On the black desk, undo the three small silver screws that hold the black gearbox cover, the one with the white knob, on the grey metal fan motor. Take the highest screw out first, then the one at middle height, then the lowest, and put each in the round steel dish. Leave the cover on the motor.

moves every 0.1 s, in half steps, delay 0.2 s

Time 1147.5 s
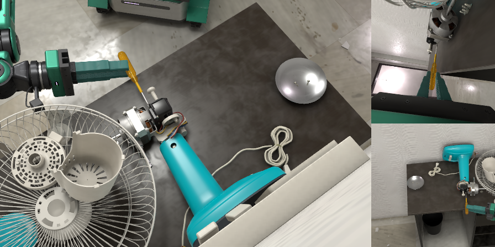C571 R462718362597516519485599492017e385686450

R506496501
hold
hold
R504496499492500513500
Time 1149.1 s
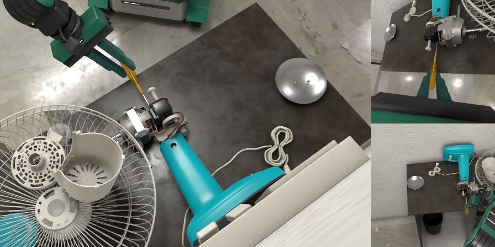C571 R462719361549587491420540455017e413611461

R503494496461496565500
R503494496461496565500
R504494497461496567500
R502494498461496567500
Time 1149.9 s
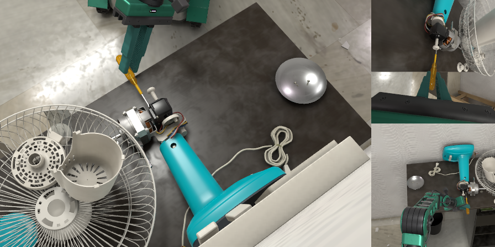C571 R461719361464573442432437463017e476597477

R504496499466496562500
R504496499473496549500
R504496499483496534500
R504496499492496517500
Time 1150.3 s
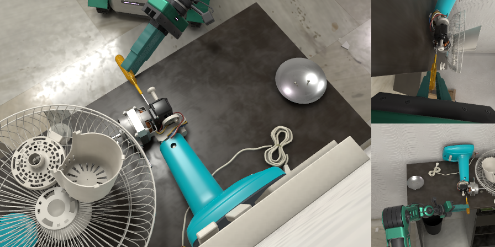C571 R461718360439532428470406484017e504621475

hold
hold
R501496504
R497498508502498498500
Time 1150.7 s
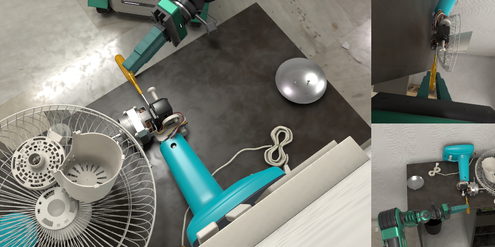C571 R461718360435516426485402492017e512633474

R497498510510498483500
R497498510521498466500
R497498508531500448500e399384501
R499500504539502435500e367374501
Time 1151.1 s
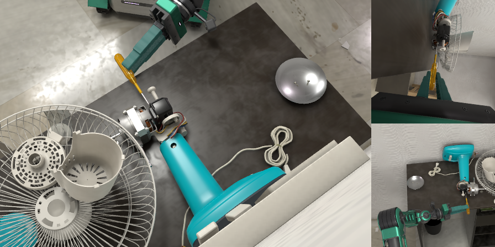C571 R460718362438525426477404487017e506622476

R501498504542500427500e341386497
R501496504544498423500e332412490
R504494503542498423500
R502494502542498427500
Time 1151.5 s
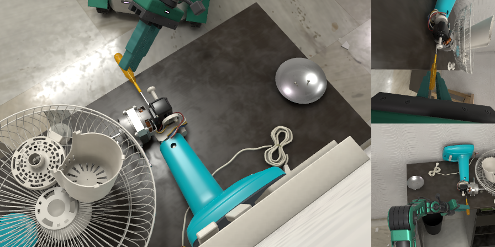C571 R460719362455563437442425467017e485601478

R502494502540498429500
R502496502539498433500
R498496502537500434500
R496500501537500432500
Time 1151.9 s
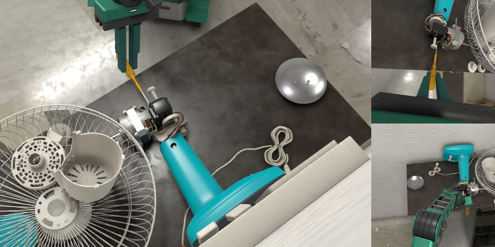C571 R461718362496592460416476452017e454591476

R497498504537500432500
R496500503539500433500
R497498504534500440500
R494500501530500443500
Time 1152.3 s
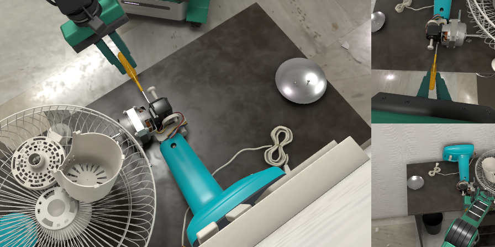C571 R462718362540591486417529453017e423603464

R498498502527500447500
R496502503529500449500
R497502504529500447500e430724467
R497502504529502445500e457720476
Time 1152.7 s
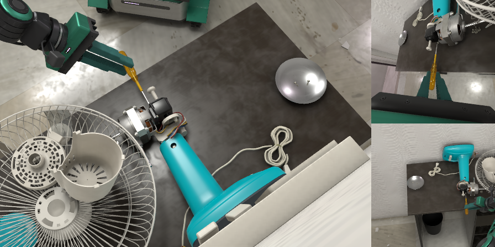C571 R462718362572569505437568464017e395633454

R497500506531502446500e488708480
R501500506529502449500
R501500508524500459500
R501500506513500478500
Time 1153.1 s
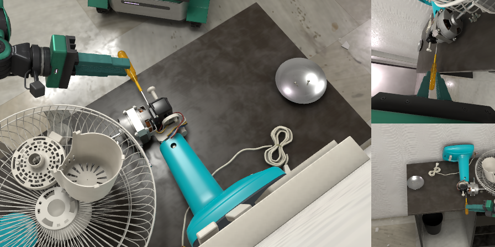C571 R461717362593532517471594484017e382677451

R504500503
hold
hold
hold
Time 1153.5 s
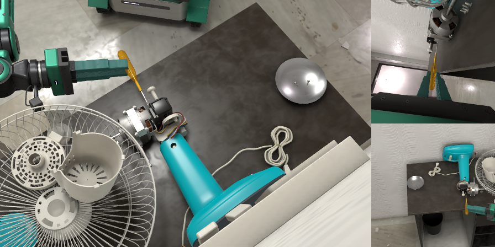C571 R461718362597516519485599492017e384686451

hold
hold
R503496504
hold
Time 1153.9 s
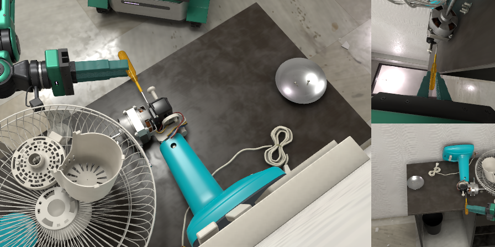C571 R461718362597517519485598492017e384686451

R503496504
R504496503
R506496499
R508496499
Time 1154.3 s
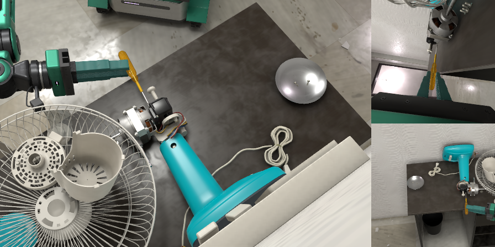C571 R462718362597517519485598492017e384686450

R506496501
hold
hold
R506496501492502513500
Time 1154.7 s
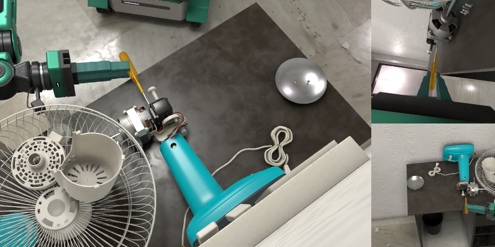C571 R462718361597517519485598492017e386686450

R504496499484502528500
R504494499476502543500
R504496497469502548500
R504496497467502552500
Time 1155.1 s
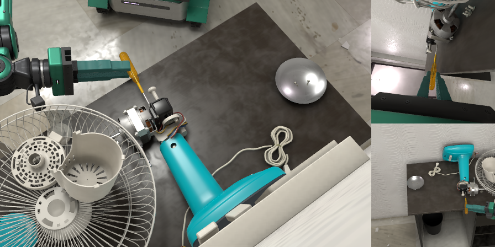C571 R462718361594530518472595485017e384672450

R504496497467500552500
R504496497467500552500
R504496497467500554500
R504494497466500556500
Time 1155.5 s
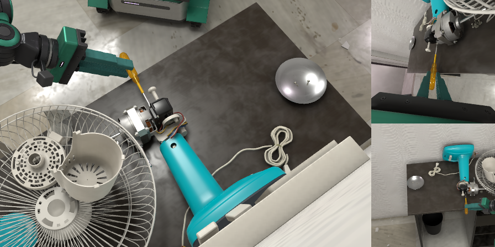C571 R462718361579561509444577469017e389644453

R504494497464500560500
R503496496461498563500
R503494496461498565500
R503494496459498569500
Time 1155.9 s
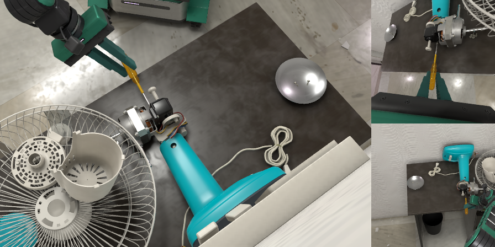C571 R462719361548587491420540456017e413610461

R503494496459496567500
R502494498461496567500
R502492498463496568500
R502492498461496569500
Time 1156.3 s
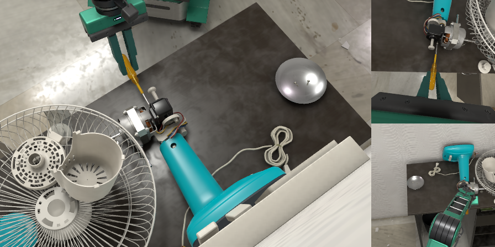C571 R462719361504594465413486453017e446593473

R502494498461496569500
R504494499463496568500
R504494499463496568500
R504496499463496570500
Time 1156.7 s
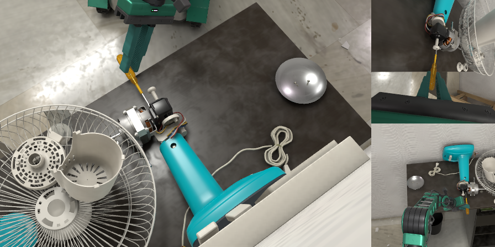C571 R462719361463572442433436463017e475597477

R504496499466496562500
R504496499473498549500
R504494499484498532500
R504496499494496515500
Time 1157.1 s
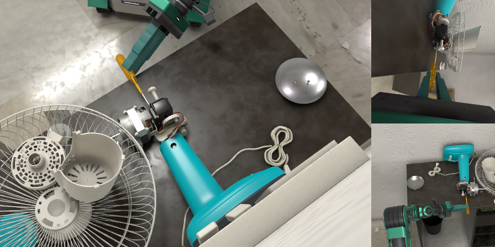C571 R461718361437527427475404487017e508628474

hold
hold
R501498504500498500500
R499498510500500500500
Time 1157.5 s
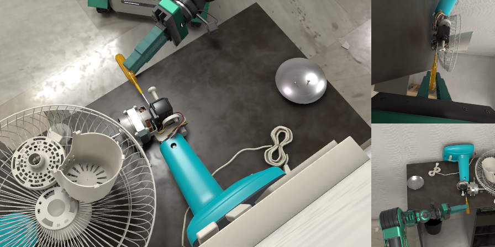C571 R461718361435517426484402491017e511632473

R496498514
R494498515
R498496514505498493500
R504496513514494484500
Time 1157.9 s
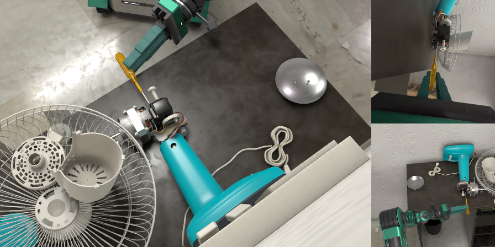C571 R461718362435517426484402491017e511632474

R514490514526490469500e445406517
R526490518538486457500e416374527
R540486519545484447500
R547486514548482444500
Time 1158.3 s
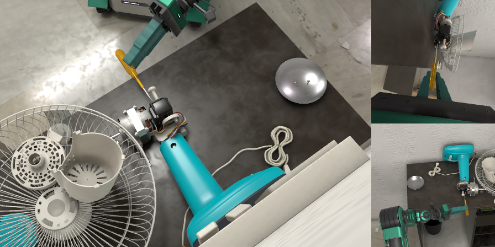C571 R462718364441531426474405481017e505619477

R558484504545482447500
R568486489541484453500
R580492474536488460500
R588494463531488466500
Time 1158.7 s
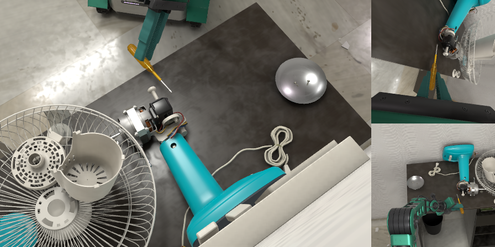C571 R474715367472575440445436446017e476591484

R595500456526490469500
R597502454524490469500
R599504453524490469500
R595502452524492471500
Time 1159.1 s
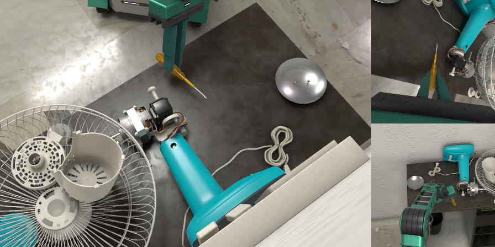C571 R490714360493589455438461432017e471594478

R591506455522492473500
R584510459520492474500
R562516470515494478500
R541524481510498485500
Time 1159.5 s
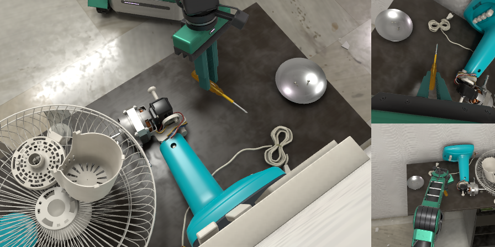C571 R511715350514595472437486423017e467609463

R521526493505500493500
R508530501
R500520502
R500514502500500500519
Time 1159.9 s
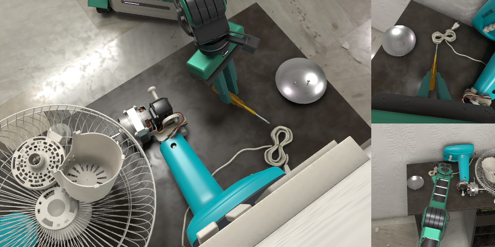C571 R521721345525595480439500421017e466624453

hold
hold
R499508504498500498500
hold
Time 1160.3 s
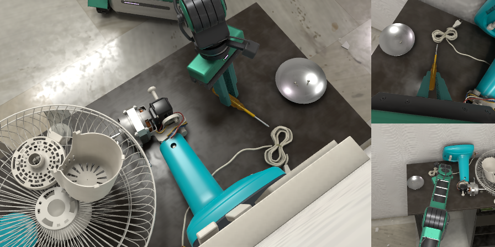C571 R521722345525595481439500421017e466625452

hold
hold
R500498502
hold
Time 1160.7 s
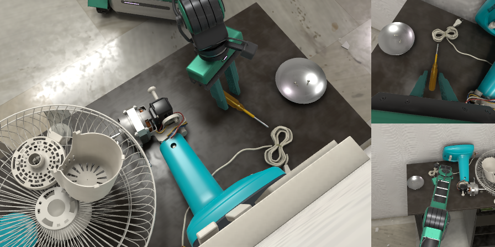C571 R521724345526595480439500421036e465624452

hold
hold
R499486504
R497472504500502498500
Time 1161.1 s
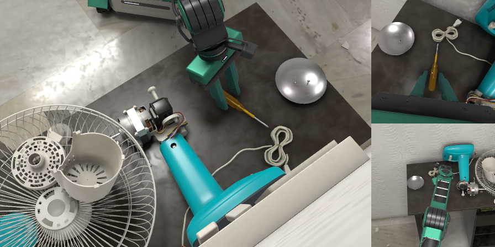C571 R521724345526595480439500421036e465624452

R493454507501504494500
R482446512504506488474
R459448521505512478500
R432458527506518469500
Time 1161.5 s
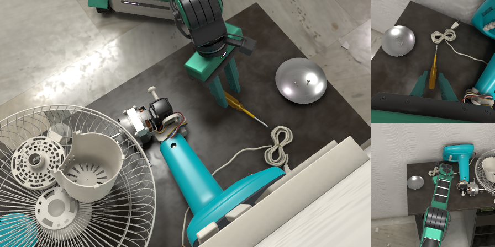C571 R520719345528594480438502422036e463622453

R411468533509522461500
R403478536512524455500
R397484533511526449500
R397486531511528447500
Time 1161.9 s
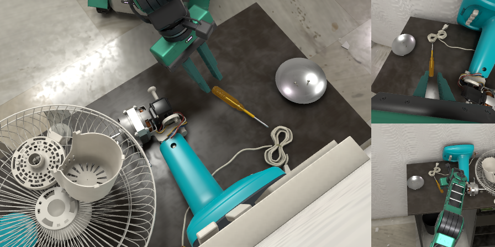C571 R505710350546586480430522432010e433610458

R398494521513530445500
R402500509514532443500
R411510490514530443500
R425518472511528445500
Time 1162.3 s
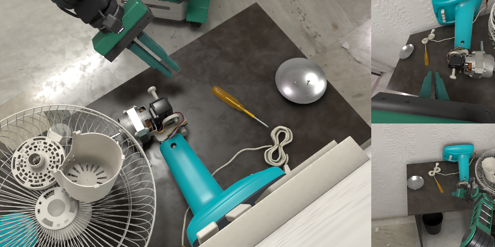C571 R486708355567569474430549448010e408611462

R447528459508524453500
R464532453507522463500
R489528458506516473500
R510522471502510482500
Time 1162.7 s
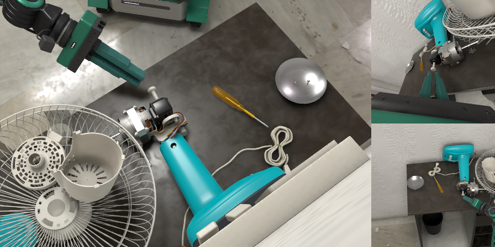C571 R470712350582543463445577467010e383631462

R525514481
R530510488
R523502493500500500500
R514500498
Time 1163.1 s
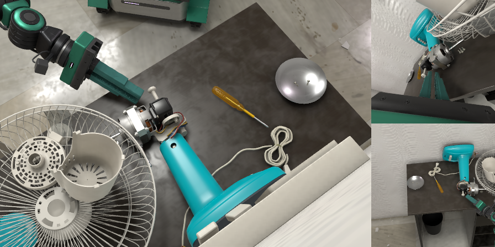C571 R471718342584533458454585474010e381646457

hold
R502498502
hold
hold
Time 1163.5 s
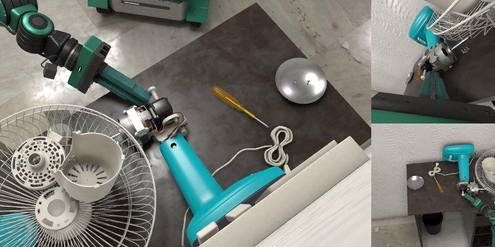C571 R474718341585533458454585474010e382646456

R506498499
R511500495
R513500494
R511500495
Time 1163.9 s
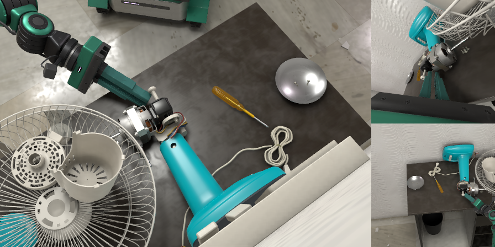C571 R474718341584533458454585474010e383646456

R510500497
R508498497
R504496499
hold
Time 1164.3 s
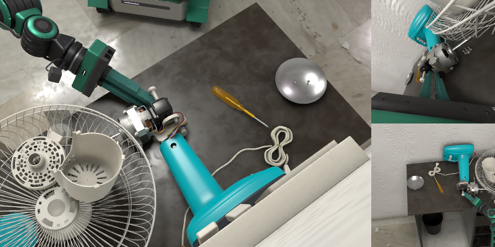C571 R476719339584533458454585474010e384648454

hold
R500496502500500500490
hold
hold
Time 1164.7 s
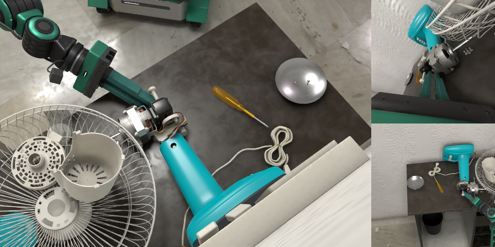C571 R477719339584533458454585474010e385648454

hold
hold
hold
hold
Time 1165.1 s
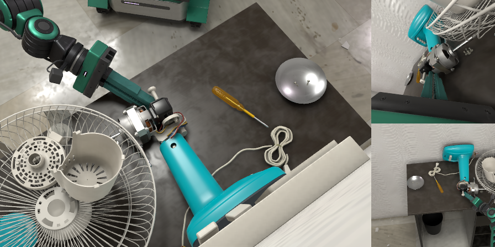C571 R477719338584533458454585474005e385648454

hold
R500498502502496502500
R499498504506490503500
R499498504507486505500
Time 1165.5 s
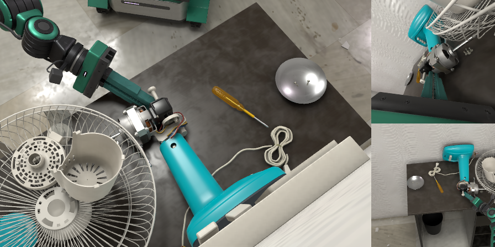C571 R477719338585533458454585474005e385648454

R499498504507486505500
R501498504507486505500
R501498504507486505500
R499498504505488505500
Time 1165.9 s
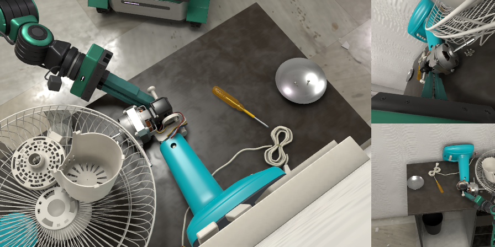C571 R477719339587537468454585474005e387651452

R499498504504492503500
R501498504502496502500
R501498504
R501498506500500500500
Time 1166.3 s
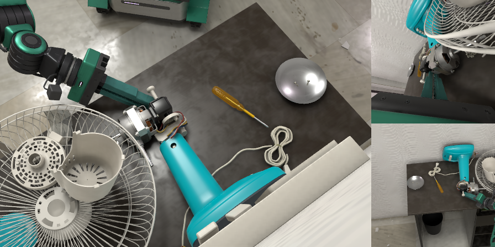C571 R476719339588541477454585474005e390655449

R501498506498504500500
R499498506496506499500
R499498508496504499500
R499498506498502500500
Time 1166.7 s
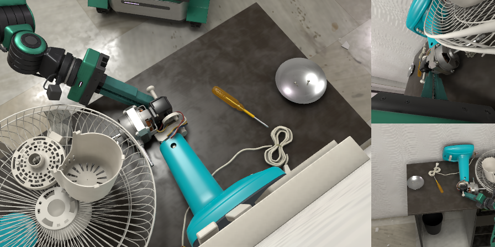C571 R476719339588541476454585474005e390654450

hold
hold
R501498504502496500505
R501498504504494503500
